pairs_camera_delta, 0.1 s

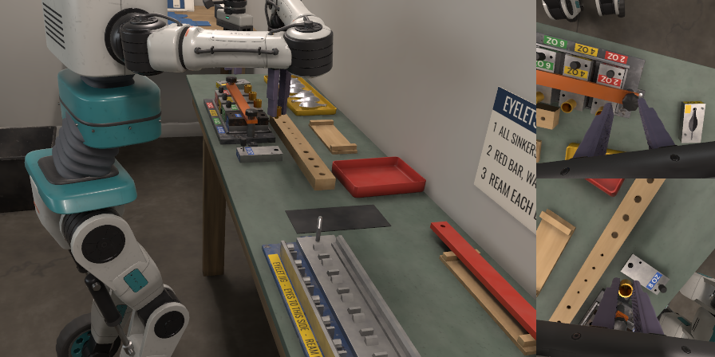R 22 -169 1353, -6 89 44, -77 24 -59, 20. L -107 -338 1673, -6 89 44, -58 -39 71, 42. Base. Camera 566, 6 -89 -44

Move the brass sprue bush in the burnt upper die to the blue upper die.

R: position x=+2 y=+41 z=+1 rotation rx=-0.1 ry=+2.9 rz=+1.3 grip=-20 | L: position x=+0 y=+0 z=+0 rotation rx=+0.1 ry=+0.0 rz=+0.0 | base forward=+0 left=+0 turn_left=+0.0
